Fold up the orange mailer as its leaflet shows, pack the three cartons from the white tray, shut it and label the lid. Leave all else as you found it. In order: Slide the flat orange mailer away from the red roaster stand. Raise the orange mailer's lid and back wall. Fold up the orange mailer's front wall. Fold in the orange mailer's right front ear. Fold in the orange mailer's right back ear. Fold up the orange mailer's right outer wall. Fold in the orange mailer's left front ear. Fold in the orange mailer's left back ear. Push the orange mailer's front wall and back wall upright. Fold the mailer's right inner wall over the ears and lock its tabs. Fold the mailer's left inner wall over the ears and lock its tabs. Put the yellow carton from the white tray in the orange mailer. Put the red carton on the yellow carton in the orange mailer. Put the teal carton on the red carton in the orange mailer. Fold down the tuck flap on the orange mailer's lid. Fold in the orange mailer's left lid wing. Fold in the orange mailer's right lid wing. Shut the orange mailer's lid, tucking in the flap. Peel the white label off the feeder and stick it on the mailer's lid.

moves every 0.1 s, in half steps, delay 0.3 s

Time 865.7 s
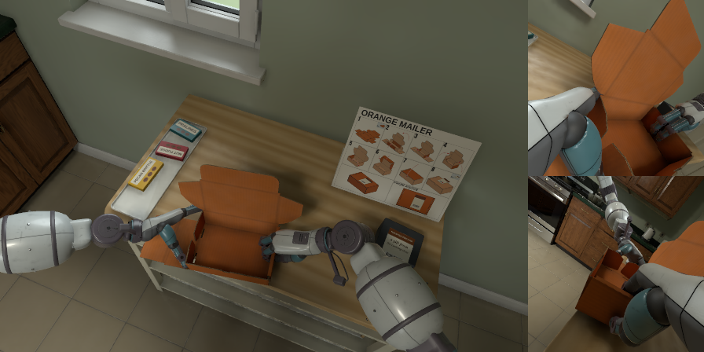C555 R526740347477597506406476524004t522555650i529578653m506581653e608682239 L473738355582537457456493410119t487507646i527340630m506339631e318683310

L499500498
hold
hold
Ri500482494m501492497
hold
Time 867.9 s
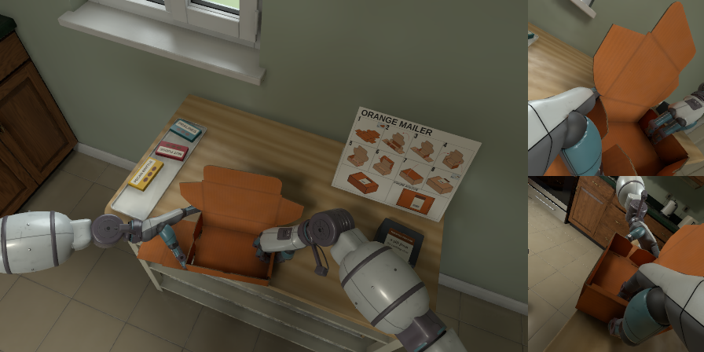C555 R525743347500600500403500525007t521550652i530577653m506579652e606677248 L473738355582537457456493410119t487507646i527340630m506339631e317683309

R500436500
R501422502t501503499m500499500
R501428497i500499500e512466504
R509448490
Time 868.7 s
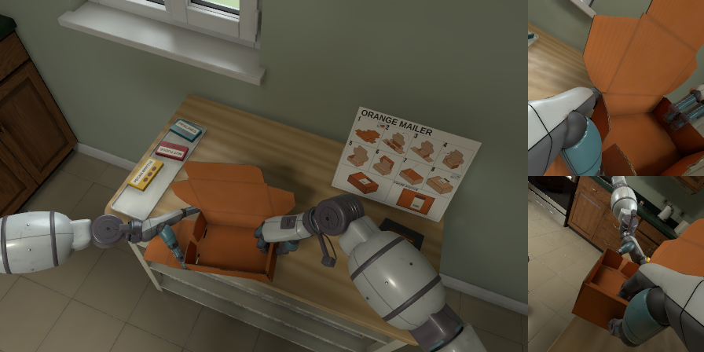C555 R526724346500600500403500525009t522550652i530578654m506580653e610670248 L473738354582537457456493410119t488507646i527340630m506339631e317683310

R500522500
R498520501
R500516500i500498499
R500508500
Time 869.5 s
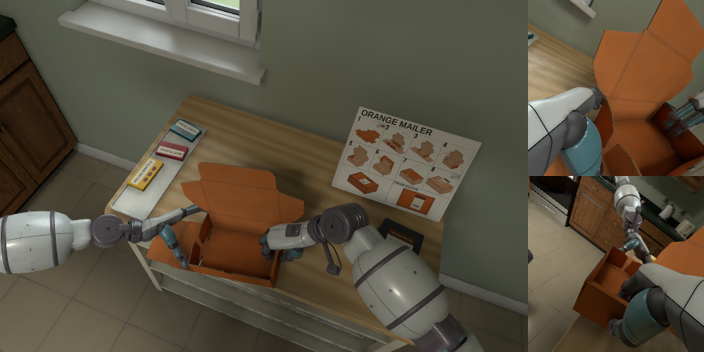C555 R528729343500600500403500525008t522550651i530578653m506579652e610671244 L473738354582537457456493410119t488507646i527340630m506339631e317683310

R500504500
R500506500
R500506500
Rt500504499i500498500
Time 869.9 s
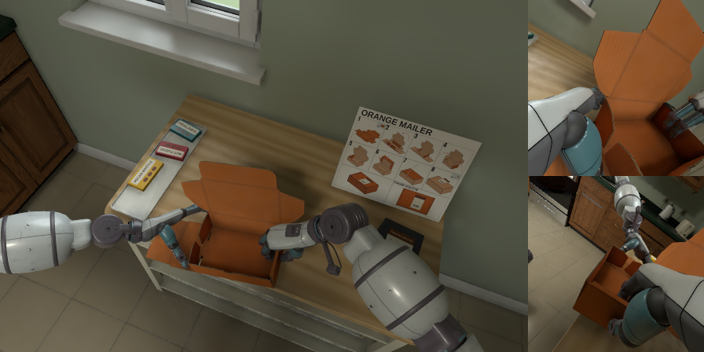C555 R528729343500600500403500525008t522550651i530578653m506579652e610671244 L473738354582537457456493410119t488507646i527340630m506339631e317683310

hold
Ri501498500
hold
hold
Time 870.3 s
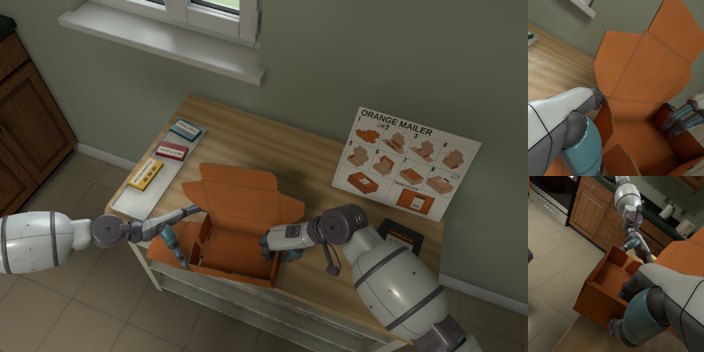C555 R528730343500600500403500525008t522550651i529578653m506579652e610672244 L473738354582537457456493410119t488507646i527340630m506339631e317683310

R500504500
R500506500
hold
hold
Ri500497499m501499500
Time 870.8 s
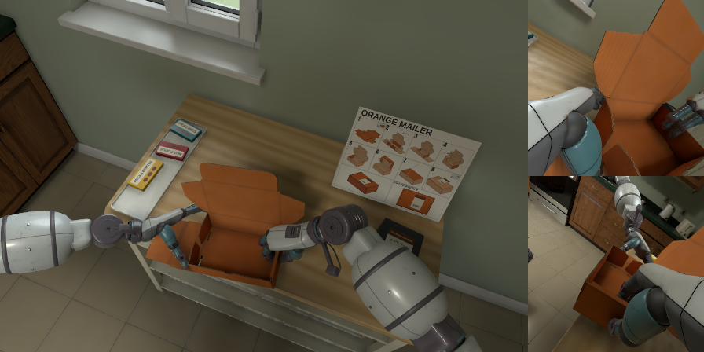C555 R528731343500600500403500525007t522551651i530577654m506579652e610672244 L473738354582537457456493410119t488507646i527340630m506339631e317683310

hold
R500502500
R500504500
R500506500
R500506500i499498499m499500500
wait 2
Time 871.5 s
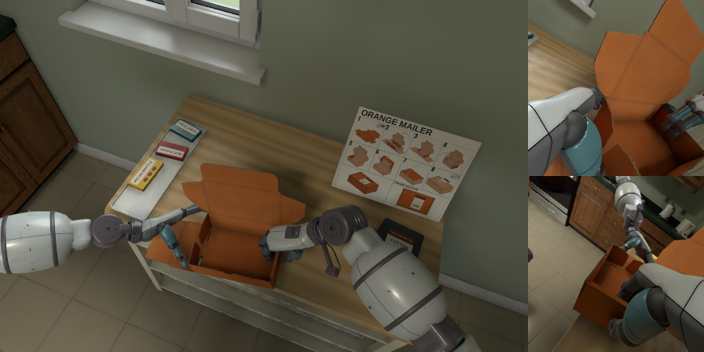C555 R528732343500600500403500525007t522551651i530577653m507578652e610672244 L473738354582537457456493410119t488507646i527340630m506339631e317683310

Ri500498499
Rt500500501i500501500m499503501
R500508500t501510497i500494499m500499501
R497518499t503521491i500487496m500495499
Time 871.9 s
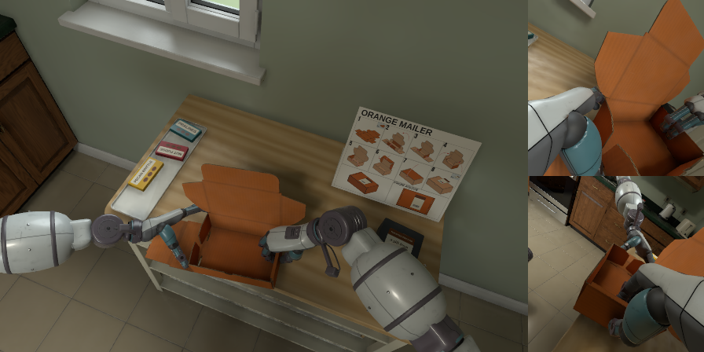C555 R528732343500600500403500525007t522551651i529577653m506579652e610673244 L473738354582537457456493410119t488507646i527340630m506339631e317683310

R497524499t503524489i500483495m500492498
R498522501t503523489i500483494m500492497
R498520501
R498518501
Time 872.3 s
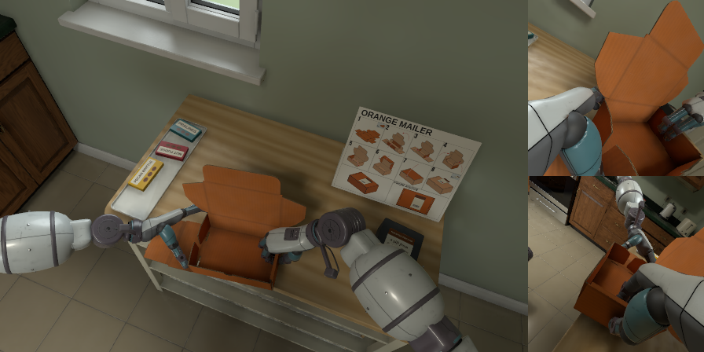C555 R528734343500600500403500525005t522553651i529577653m506579653e610673244 L473738354582537457456493410119t488507646i527340630m506339631e317683310

R498518501e499500503
R500518500m500494498
R500510500
hold
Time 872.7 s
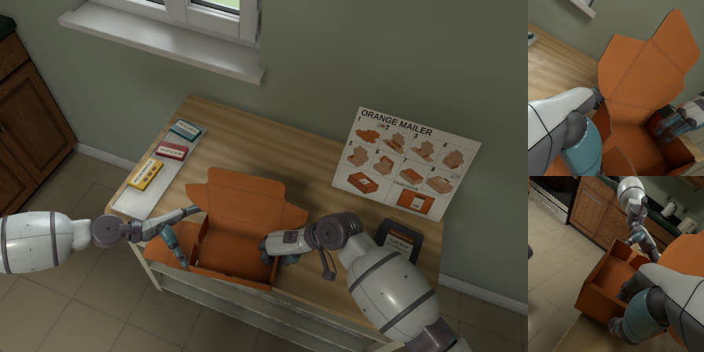C555 R528739343500600500403500525004t522553651i530576653m506578653e609676244 L473738354582537457456493410119t488507646i527340630m506339631e317683310

R500508500
hold
Rt502518493i499488497m501496499
R498506501t501506498i500496499m500498500
R498504501t500499500i500501500m500501500
R496504501
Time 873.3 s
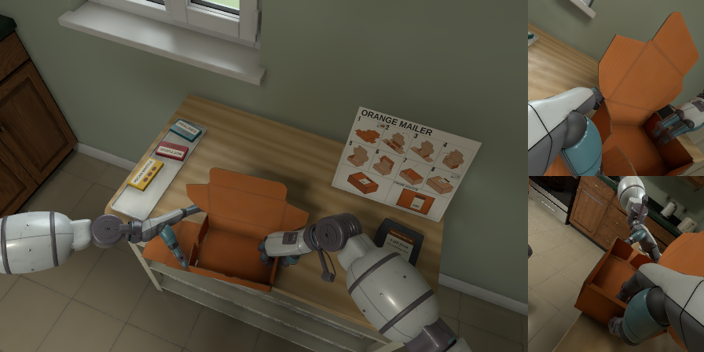C555 R528740343500600500403499525004t522553651i530576653m506577653e609675244 L473738354582537457456493410119t488507646i527340630m506339631e317683310

R496502501i500501500
R496498501t500500499i500501500m500501500
R496496501t500498499i500503500m500503500
R496496499t500490500i500509500m500509500
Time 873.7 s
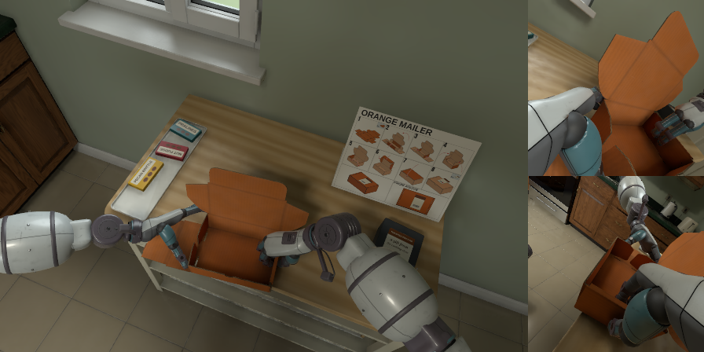C555 R527741343500600500403500525008t522550652i530578653m506578653e609675244 L473738354582537457456493410119t488507646i527340630m506339631e317683310

R496490499t500479501i500513501m500511501
R498470501t500482502i500510501
R501448502i500504501m500503501
R503438501
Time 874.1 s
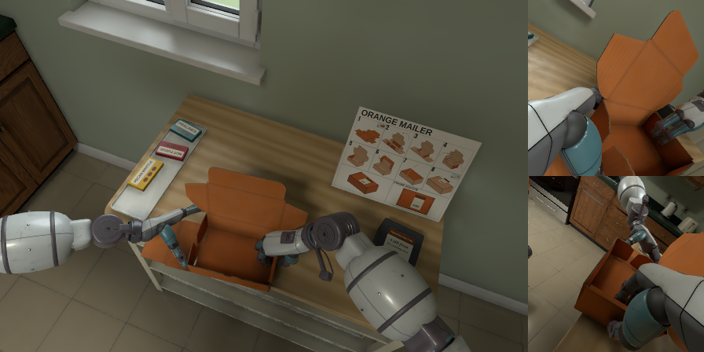C555 R526740343500600500403500525019t522544651i530583653m506584653e609675245 L473738354582537457456493410119t488507646i527340630m506339631e317683310

R504440499i500498501m500498501
R513448500i500498500e510474499
R519462500i500497500m500497500e509476497
R514480497m500498500
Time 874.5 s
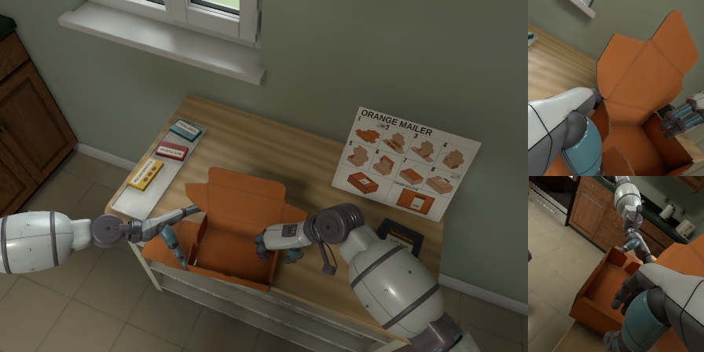C555 R526729344500600500403500525040t521529653i530590654m506590654e610672245 L473737354582537457456493410119t488507646i527340630m506339631e317683310

hold
hold
hold
hold
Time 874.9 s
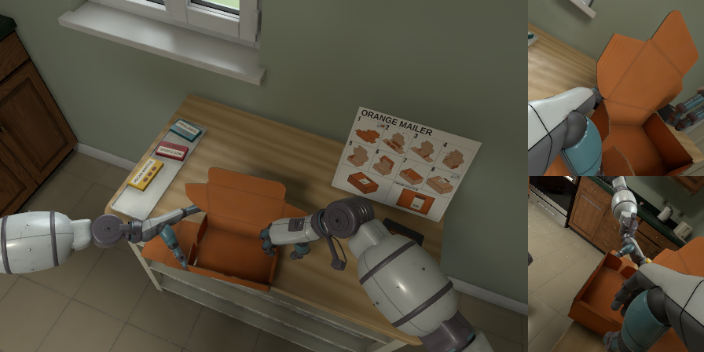C555 R529722343500600500403500525038t521529653i530587655m506587654e612668244 L473738354582537457456493410119t488507646i527340630m506339631e317683310

R502504495i500498500m500498500
R503510490t500504500i500495500m500495500
R503514490m500495500
R502516495t500504500i500495500m500495500
R501520497t500503500i500495500m500496500
R502522499t500503500m500497500
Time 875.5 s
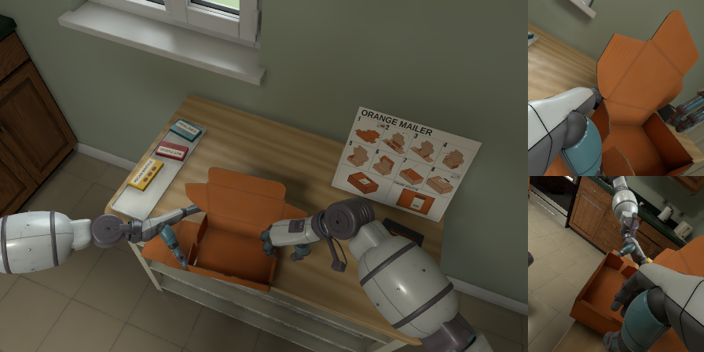C555 R529723342500600500403500525035t521530653i530585655m506585655e612668243 L473738354582537457456493410119t488507646i527340630m506339631e317683310

R500522500t500503500
R502522499t500501500
R502522499t500504499i500498499m500498499
R504522499t501509498i500495499m500497499
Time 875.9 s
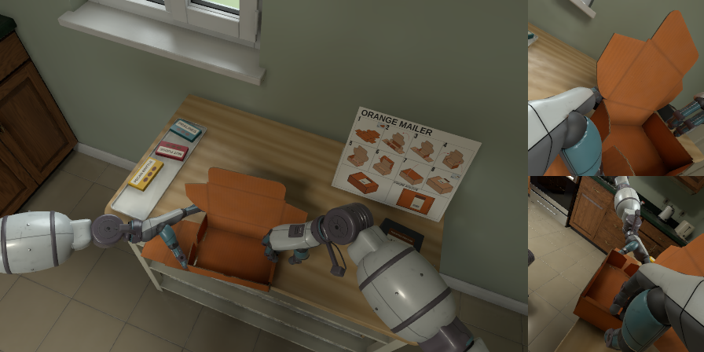C555 R530726342500600500403500525025t522534653i530579654m506579655e612670242 L473738354582537457456493410119t488507646i527340630m506339631e317683310

Rt501513497i500493499m500496499
hold
Ri500498500
Rt499491503i500511503m500507504
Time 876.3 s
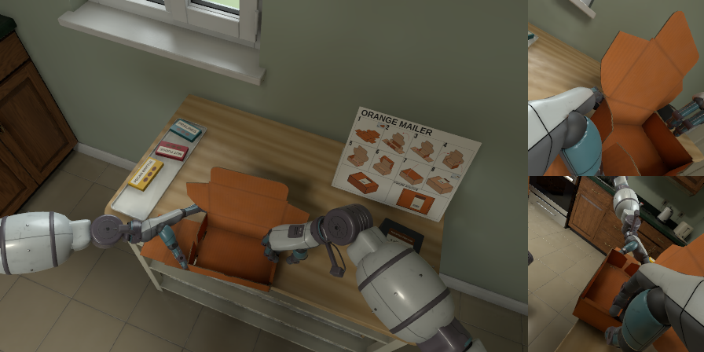C555 R529727342499600500403499525016t522539652i530574653m506576653e611670242 L473738354582537457456493410119t488507646i527340630m506339631e317683310

Ri500513503m500509504
Ri500514503m500509504 L503500503
Ri500513503m500508504
Ri500512503
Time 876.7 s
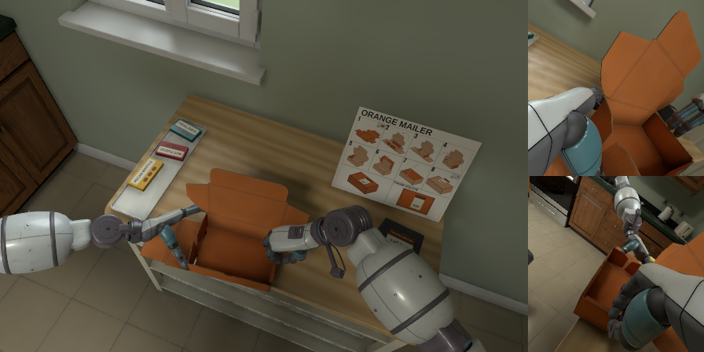C555 R529728342499600501403499525004t523547651i530569652m506572651e611670242 L473737354582537457456493410119t488507646i527340630m506339631e317683310

Ri500512503
Ri500513503m500506504 L499500503
L491498505
Ri500514503m499506504 L476494511
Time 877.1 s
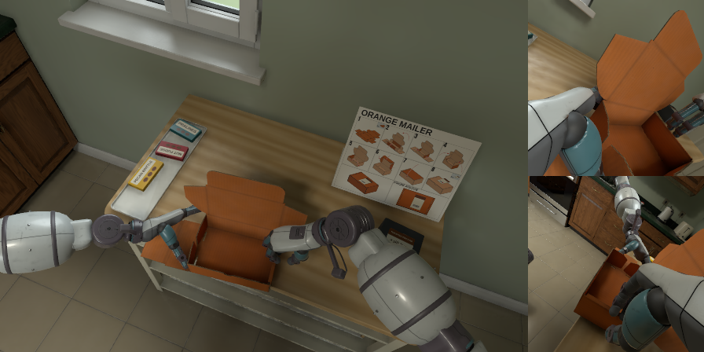C555 R530727341499600501403499525018t522538653i530575654m506578653e612670241 L473737354582537457456493411119t488507646i527340630m506339631e318683310

L464494513
Rm499506504 L460492514
R496504501i501509501 L460492512503504503500
R500472500i500494499m500498499 L459488504513512512500
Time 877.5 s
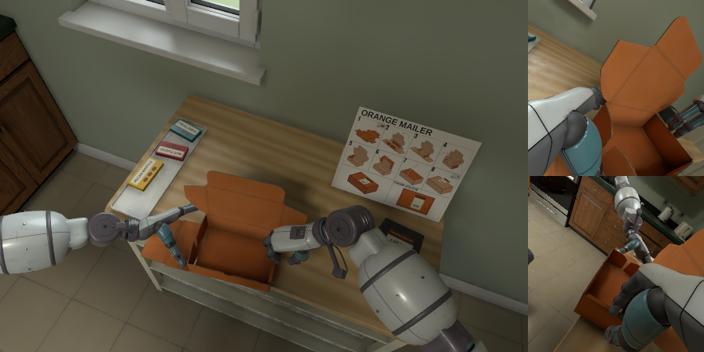C555 R530727341499600501403499524019t522538653i530576654m506578654e612670241 L470736355582537457456493410119t488507646i527340630m506339631e316683308

R499462498i500490498m501496497 L457490498517518519500
R497460497i500490498m501495497 L456490496518520521500
R482470502500504500500i500495499e501484510 L456492496518520521500
R460482512500510500500 L456490496520520521500
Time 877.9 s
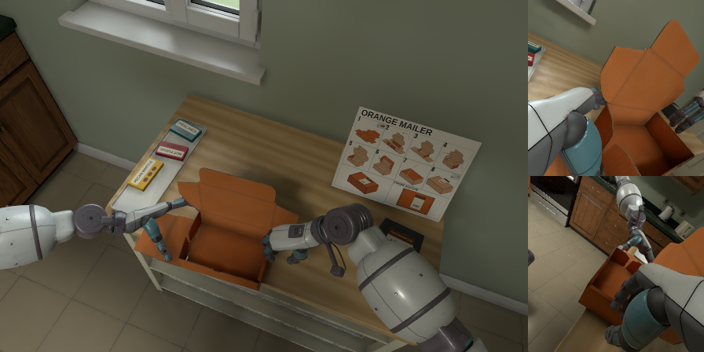C555 R530725342500600500403500525026t522538653i530586656m505582657e612670242 L460735357577545455451496413119t488507646i527340630m506339631e311679305

R443490518500514500500 L456490496520520521500
R436494518500516500500 L454492497518518521500e485456499
R440500517500514500500 L456492496518518521500e487458498
R447514512500510500500 L458490496520520521500
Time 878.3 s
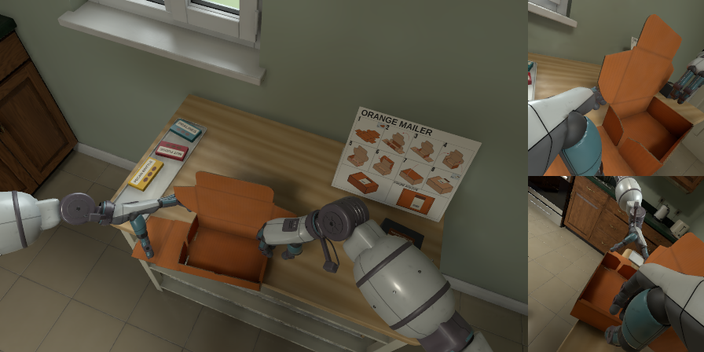C555 R524720343500600500404500529021t522538654i530578655m506578655e612667244 L450733356562563453440500420119t488507646i527340630m506339631e307668305

R455532510501506502500 L461492491522520520500
R465546508 L466498480523520517500
R477556506 L470500470524518513500
R488560502 L474502462527518510500
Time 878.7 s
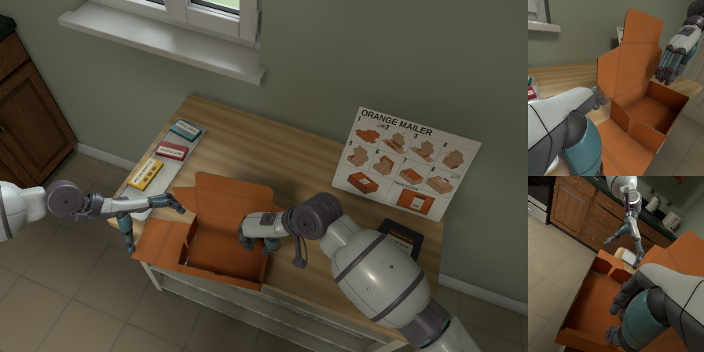C555 R511721346500600500408500538021t522538654i530578655m506578655e608669252 L440732355545578456429501430119t488507646i527340630m506339631e304659304

R497564499e494522496 L475504460528518507500
R501564497e495520493 L475506458528518507500
R502554499 L475508458528518507500
R500536500 L476506457528516507500
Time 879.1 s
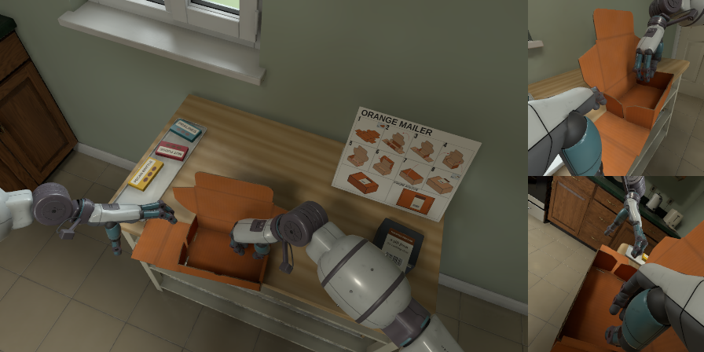C555 R507734347500600499408500538021t522538654i530578655m506578655e604676254 L433733349532589468420507441119t488507646i527340630m506339631e300653300

R500522500 L476508457528516507500
R500516500t499500500 L475508458526518508500
R499518498 L474508456526518508500
R500520500 L474508456529518509500
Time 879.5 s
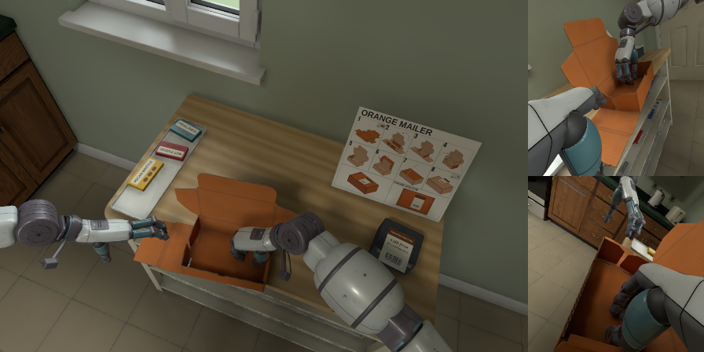C555 R507744347500600500408500539020t522538653i530578655m506578655e603680253 L427735340524596485412515454119t488507646i527340630m506339631e296645294

R500522500500500500500 L482506468522514507500
L493504487
R502522499
hold
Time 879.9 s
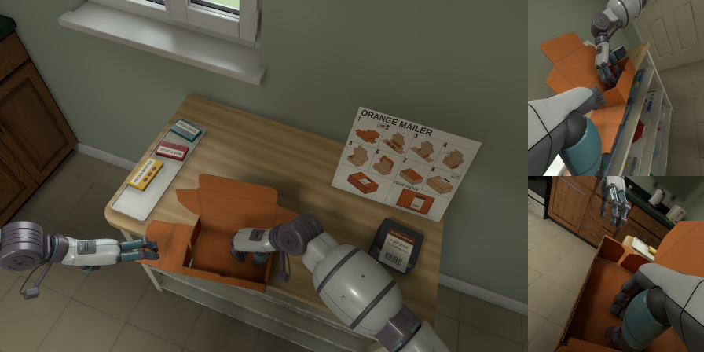C555 R507745347500600500408500539020t522538653i530578655m506578655e603681253 L421737332517598504406517469119t488507646i527340630m506339631e292638288

L501500502500500500500
hold
hold
Lt507497503i501499500
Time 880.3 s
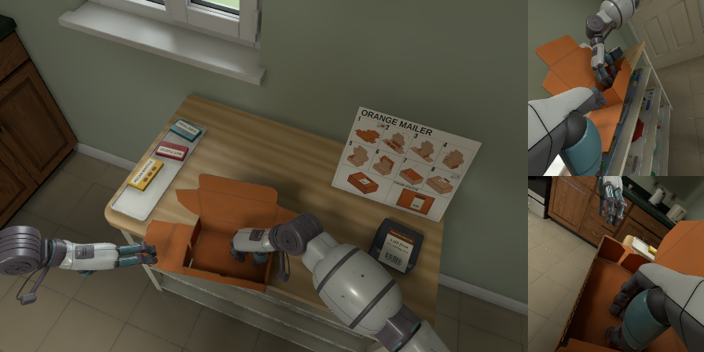C555 R507745347500600500408501539020t521538653i530578655m506578655e602681254 L420737331517598505406517471119t488507646i527340630m506339631e292636287

Lt545480512i503495498m500495501
Lt582453504i506491496m500484501
Rt499500500 Lt593424480i508486491m500476497
L501500504t563407452i507491494m501479494
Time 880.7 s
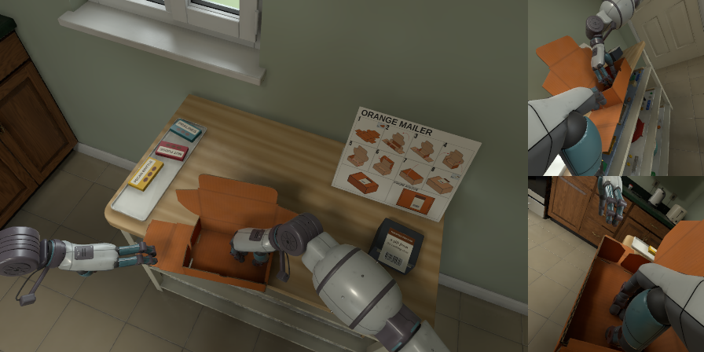C555 R507745347500600500408501539020t521538653i530578655m506578655e602681254 L420737331517598505406517471119t492505648i528339630m506339631e292636287

Lt510409440i504495496m501490497
Lt481438458i502497497
Lt479470480m500499499
Lt488490494m500498498
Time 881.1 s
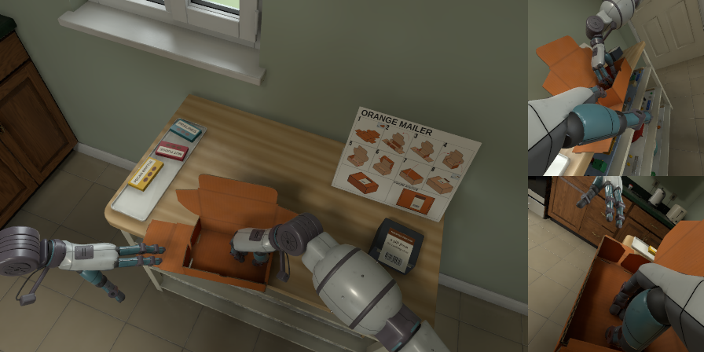C555 R507745347500600500408501539020t521538653i530578655m506578655e602681254 L420737331517598505406517471079t598419623i536326622m506313627e292636287

L494520489499502498500t494496498i500499499m500498498
L484554467501508496500
L478580457502508493500t500499499
Ri500499500 L482590462502506493500t499500500
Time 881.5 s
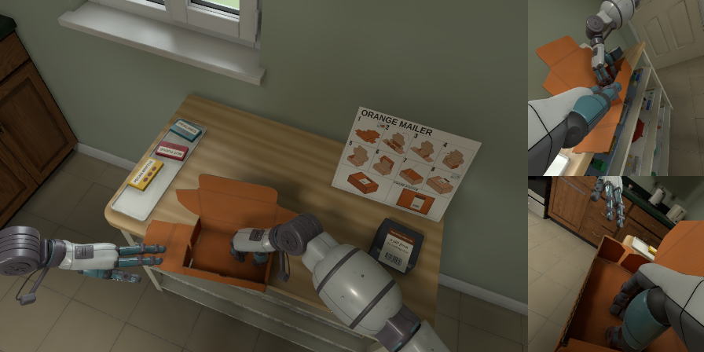C555 R507745347500600500408501539020t521538653i530578655m506578655e602681254 L420737331517598505406518471036t575374593i538323620m506311626e292636287

L491582474502502495500
L500564487t497499500
L502552495499498498500t498499500
L503548497
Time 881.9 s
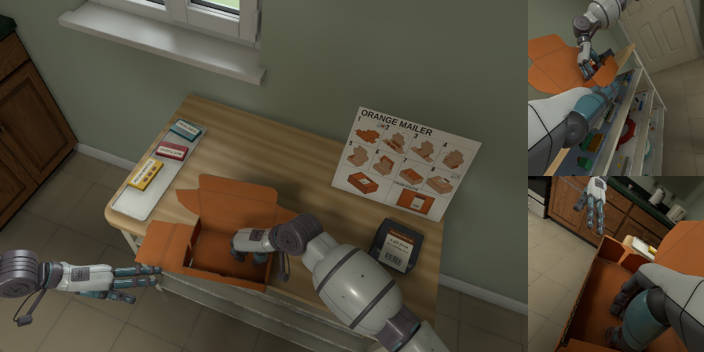C555 R507745347500600500408501539020t521538653i530578655m506578655e602681254 L416754322522597506406523476036t575373592i538323619m506310625e292640287

L504542505500496500500t501500500
L510528528500494500500t499500500e509534507
L515510543500494500500t499500500e510520518
L519490546502494499500t498499500e509506518
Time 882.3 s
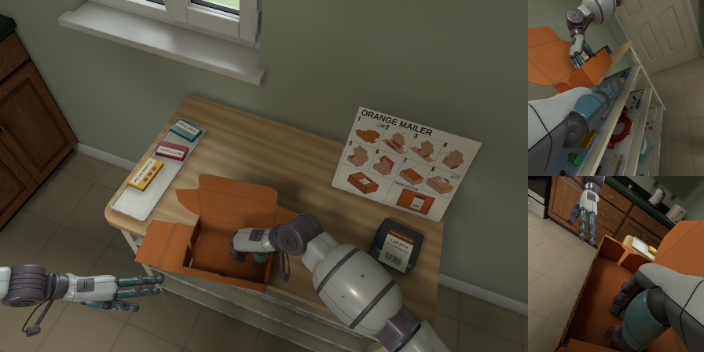C555 R507745347500600500408500539020t521538653i530578655m506578655e602681254 L417765321523597506406524475035t573372592i538323619m506310625e294648288

L512476534e504490511
L506454523500500500500t499500500e498468505
L503448514500504500500t501500500e496462499
R501522497 L502462512500506500500t501500500m498499499e497474499
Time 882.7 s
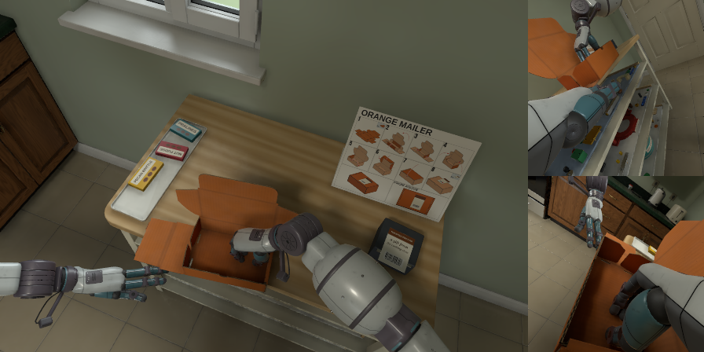C555 R507745347500600500408501539020t521538653i530578655m506578655e603681254 L420766328524597507408525471035t573372592i538323619m507311626e295653291

Ri499500500 L502478512500508500500t499500500m498498498
Ri500501500 L502484512498508501500t498499500
L503482514498508501500t497499500
L505484513500508500500t494498500m500498497
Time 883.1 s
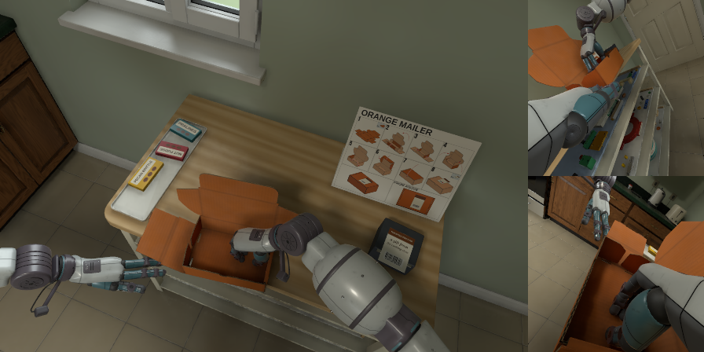C555 R507745347500600500408500539020t521538653i530578655m506578655e602681254 L420757331523597507406524474035t574373592i538323619m506312627e295647292

L505482513500510500500t498499500
L507470521499516504500t501500500
L513452530498522507500m500496496
Ri500500501 L520444531497524510500m500496495
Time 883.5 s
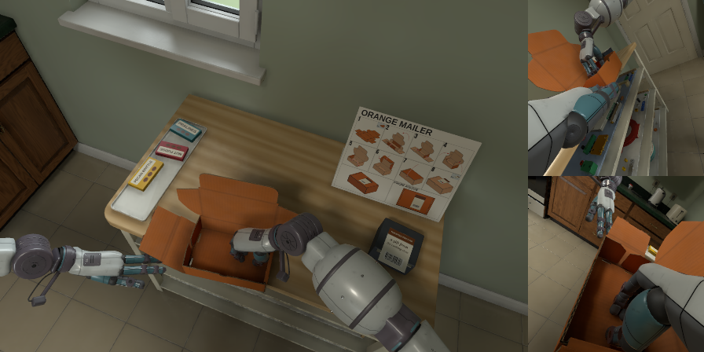C555 R507745347501600500408501539020t521538653i530578654m506578655e602681254 L420754333523597505405523481034t570371592i538323619m506312628e295645292

L525442529498524511500t501501500
L531444527498522513500t501500500m501497496
Rt500501500i501501500 L534446524500522513500t499500500m501497496
L525464517499514509500
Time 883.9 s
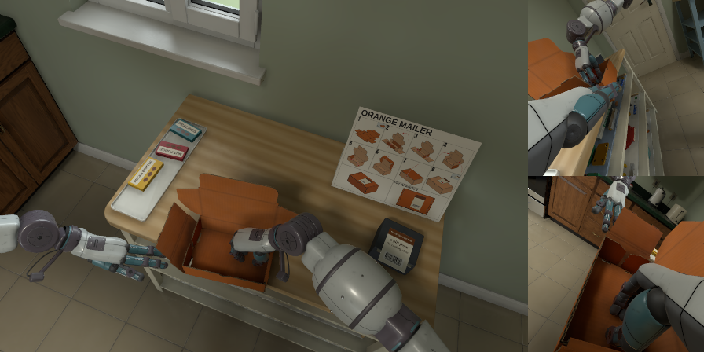C555 R507745347501600500408501539020t521538653i529578655m506578655e602681254 L423744339517599501401517496035t573372592i537323619m505311627e296645295

Lm501499498
hold
Rt499501500 L501502502500500500500
Lm500499500
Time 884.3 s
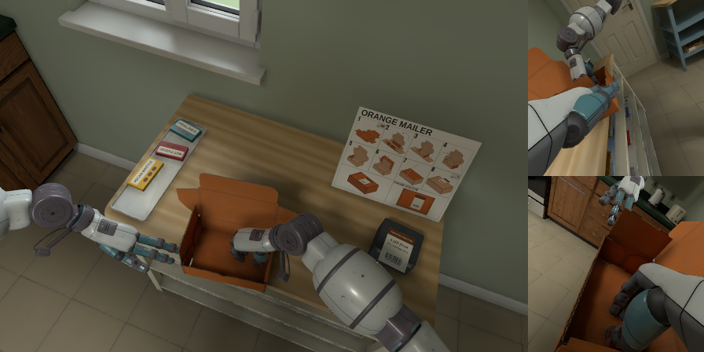C555 R507745347500600500408500539020t522538653i530578655m506578655e602681254 L428734342509600499401509509036t572372592i537323619m506309624e300648302

hold
hold
L501504504m500500501
hold
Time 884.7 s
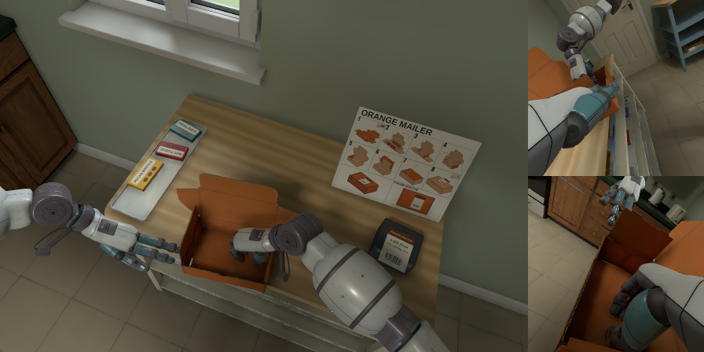C555 R507745347501600500408501539020t522538653i530578654m506578655e602681254 L427734342509600499401509509036t572372592i537323619m506309624e301648302

Ri500501501 Lm500501501
Lm500504504
Lm500500498
Rt499501500 Lm500497495
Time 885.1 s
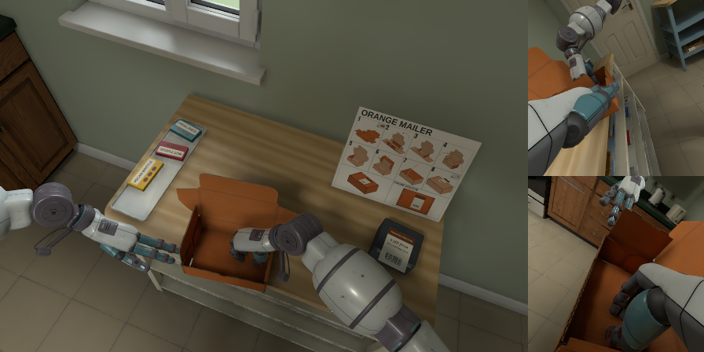C555 R507745347501600500408501539020t522538653i530578654m506578655e602681254 L428735342509600499401509509035t572372592i537323619m507310626e301648302

Ri500501500 Lm500494492
Lt502501501i500501502m500496495
Lt519517510i498509511m500504503
Ri500501500 Lt528550532i496521521m499514511
Lt509585551i493539529m499539520
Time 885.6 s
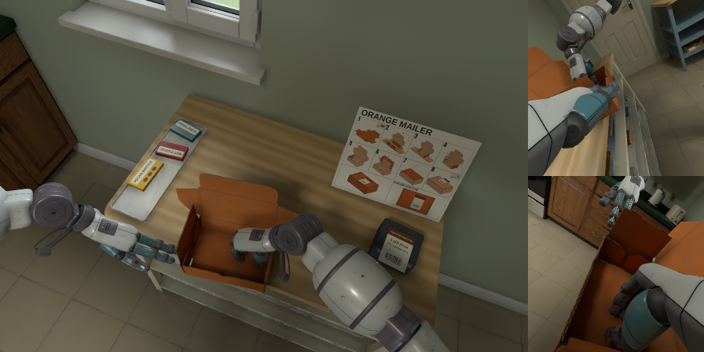C555 R507745347500600500408500539020t521538653i530578655m506578655e602681254 L427735342509600499401509509033t572372592i537323619m507314631e301648302

Lt461608554i494538524m499544518
Lt430594533m499539515
Lt437561510i499512505m500521505
Lt468530497m500510500
